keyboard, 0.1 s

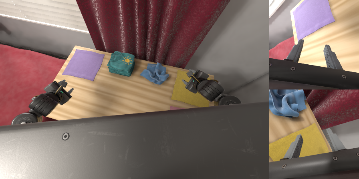R 315 607 355, -7 67 74, 45 -65 62, 60. L -384 608 292, -7 67 74, 55 64 -53, 52. Base. Camera 1616, 0 91 40, 100 0 0

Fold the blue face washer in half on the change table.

R> d1 B 0 0 -2.5
